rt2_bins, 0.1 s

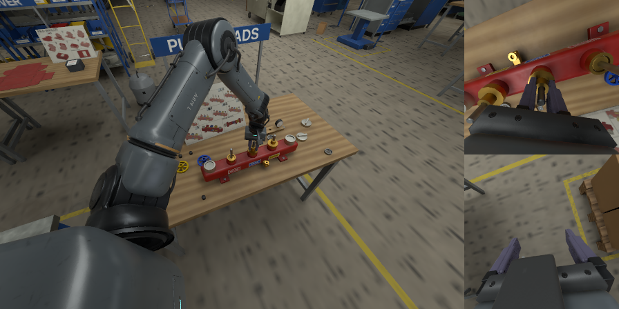R 348 -219 848, 48 0 -88, 0 -100 0, 94. L 428 581 954, 0 0 -100, -93 36 0, 25. Base. Head 75 52. Camera 180 73 1594, 16 60 -78, 96 -26 0

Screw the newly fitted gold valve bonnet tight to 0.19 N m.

0 128 128 128 128 128 128 0 128 128 128 128 128 128 150 128 128 128 128 128
